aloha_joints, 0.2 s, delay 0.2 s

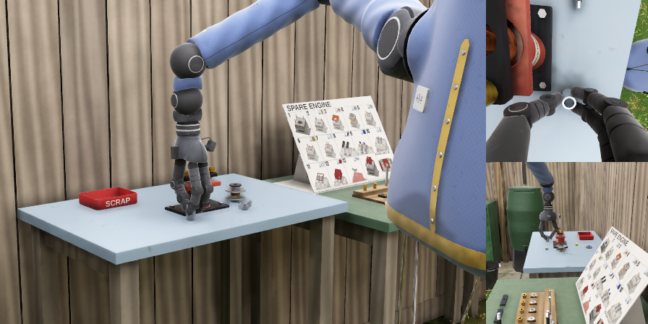R joints 16 107 -40 114 -62 7 -9, 432 -731 838, -2 3 -100, -43 90 3, 12, tips 0 -18 177, 15 16 178, -15 17 179. Torso joints 647. Base. Camera 773 1176 1322, -24 -95 -19, -97 24 1
[0.275, 1.871, -0.705, 1.990, -1.085, 0.127, -0.151, 0.08, 0.000, -0.018, 0.177, 0.015, 0.016, 0.178, -0.015, 0.017, 0.179, 0.647, 0.000, 0.000, 0.000]

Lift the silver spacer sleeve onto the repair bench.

[0.275, 1.871, -0.705, 1.991, -1.086, 0.127, -0.151, 0.15, 0.000, -0.024, 0.177, 0.015, 0.022, 0.178, -0.015, 0.024, 0.179, 0.647, 0.000, 0.000, 0.000]
